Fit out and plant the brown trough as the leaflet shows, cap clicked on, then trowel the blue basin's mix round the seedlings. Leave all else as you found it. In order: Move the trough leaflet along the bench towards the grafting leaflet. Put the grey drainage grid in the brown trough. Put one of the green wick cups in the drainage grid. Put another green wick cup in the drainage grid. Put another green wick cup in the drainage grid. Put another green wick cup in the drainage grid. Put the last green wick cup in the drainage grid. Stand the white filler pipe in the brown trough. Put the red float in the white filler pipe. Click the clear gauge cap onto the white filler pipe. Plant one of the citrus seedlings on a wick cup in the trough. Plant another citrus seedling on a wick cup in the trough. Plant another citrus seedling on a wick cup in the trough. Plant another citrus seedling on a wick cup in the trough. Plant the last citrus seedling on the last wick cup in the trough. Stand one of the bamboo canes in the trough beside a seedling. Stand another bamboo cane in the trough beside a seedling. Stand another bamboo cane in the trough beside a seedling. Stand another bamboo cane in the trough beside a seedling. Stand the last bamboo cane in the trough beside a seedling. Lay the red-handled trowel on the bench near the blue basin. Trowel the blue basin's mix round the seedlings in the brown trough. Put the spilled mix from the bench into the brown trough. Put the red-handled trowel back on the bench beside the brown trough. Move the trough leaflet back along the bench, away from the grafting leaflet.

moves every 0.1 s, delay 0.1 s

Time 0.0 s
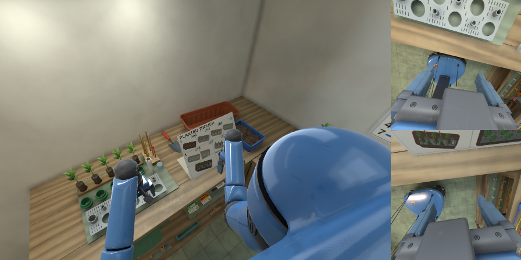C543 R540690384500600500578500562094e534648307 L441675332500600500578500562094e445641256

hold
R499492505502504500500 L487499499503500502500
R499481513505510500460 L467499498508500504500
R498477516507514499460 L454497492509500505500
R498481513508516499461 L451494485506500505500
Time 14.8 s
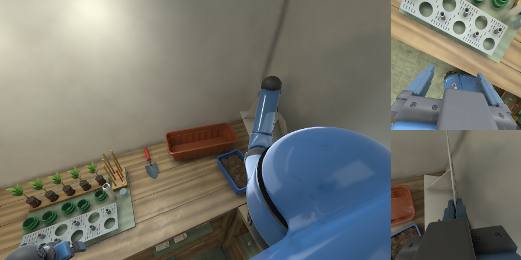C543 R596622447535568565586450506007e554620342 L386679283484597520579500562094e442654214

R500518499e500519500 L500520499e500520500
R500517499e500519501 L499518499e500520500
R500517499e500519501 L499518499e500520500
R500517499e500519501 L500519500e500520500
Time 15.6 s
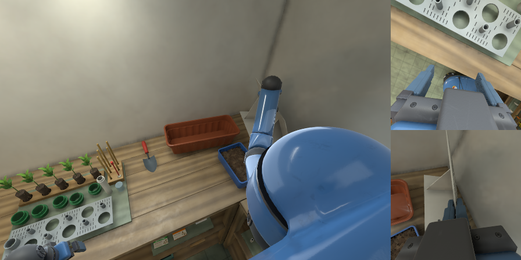C543 R596621447535568564586450506007e554619343 L386678283484597520579500562094e441654214

hold
hold
hold
R509497506500493500500
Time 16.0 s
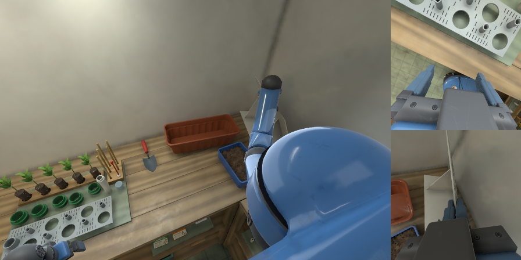C543 R596620447535568565586450506007e554619343 L386678283484597520579500562094e441654215

R517498512500487500500
R520509512500486499500
R518522511500487499500
R515530509500488499500
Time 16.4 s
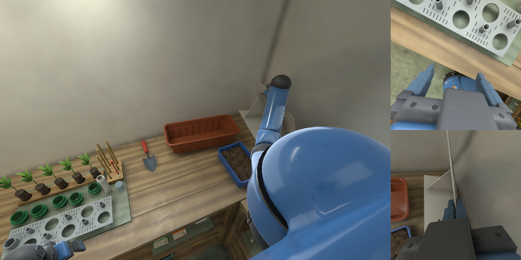C543 R602622452524568569584450520007e560615344 L386678283484597520579500562094e441654215

R511532508500490499500
R508533505499493499500
R504531502499496500500
R502524500
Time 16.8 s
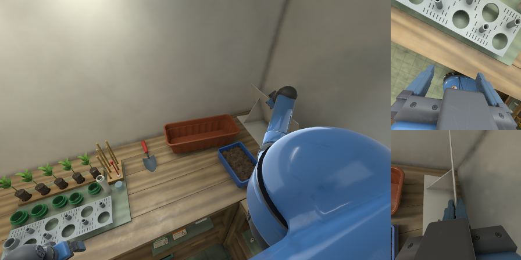C543 R607636456513568572580450533007e565613343 L386678283484597520579500562094e441654215

R501517499500500499500
R500514498
R499513498
R500507499
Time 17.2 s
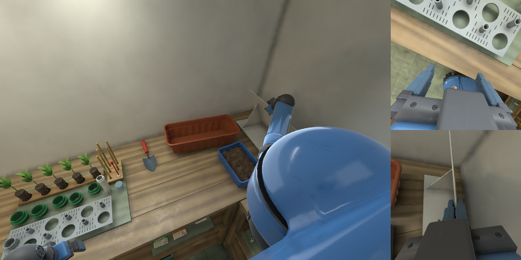C543 R607646456512568572580450534007e565614342 L386678283484597520579500562094e441654215

hold
hold
hold
R501502500499500501537
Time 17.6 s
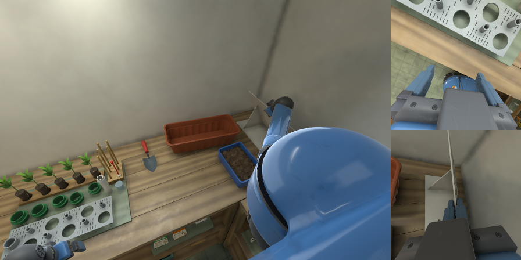C543 R608647456513567573579449533007e565615342 L386678284484597520579500562094e442654215

hold
hold
R500502501
hold
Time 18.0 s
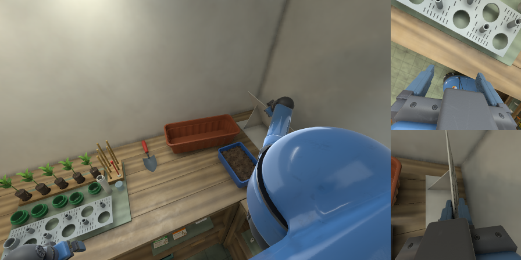C543 R608648456512568572580450534022e565615342 L386678284484597520579500562094e442654215

hold
hold
hold
R499493493
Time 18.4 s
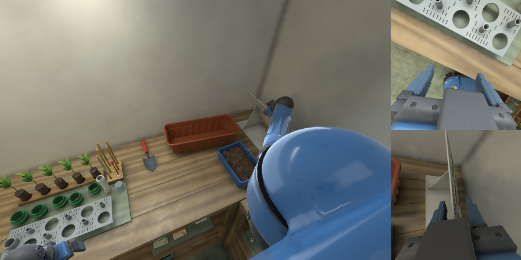C543 R608648456512568572580450534044e565614342 L386678283484597520579500562094e441654215

R498483482
R494477474499500500500
R490475471498499501500
R478483474497495502500
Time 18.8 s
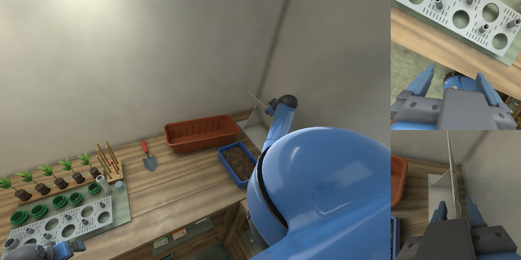C543 R605640447512569571580451534044e564621338 L386678283484597520579500562094e441654215

R460498479495489503500
R447509484493486503500 L500500500
R444513486493485502500
R444514486493484502500
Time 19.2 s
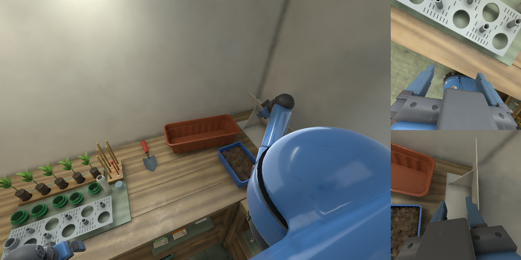C543 R587640439498574567575457550044e559627333 L386678283484597520579500562094e441654215

R445515486492484502500
R445515486492485501500
R446516485493485501500
R447517485494486501500
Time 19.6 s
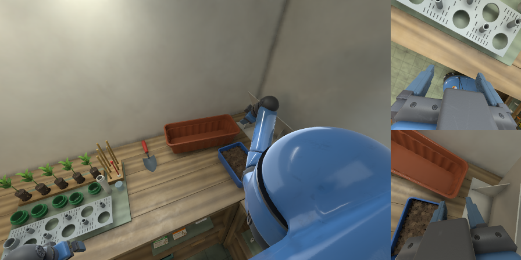C543 R563647432483581556561465571044e551632331 L386678283484597520579500562094e441654215

R447516485494489500500
R460512488496492500500
R482505495498496500500
R497501499
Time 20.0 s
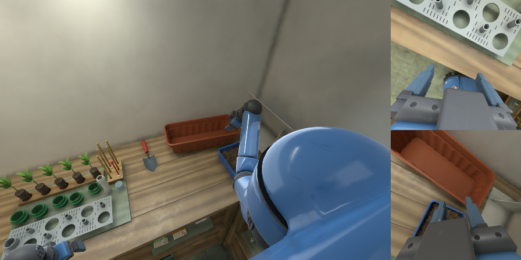C543 R544653427475585547550470581044e544636328 L386678283484597520579500562094e442654215

hold
hold
B500500503
B500499511
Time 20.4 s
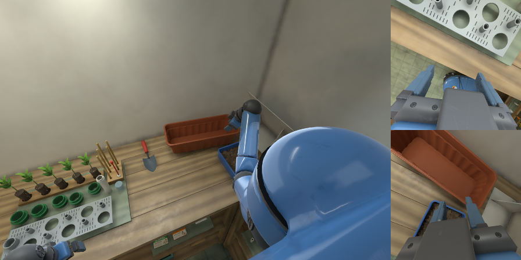C543 R544653427475585546550470582044e543636328 L386678283484597520579500562094e441654215

B499497522
B498495532
B498494542
B498493552
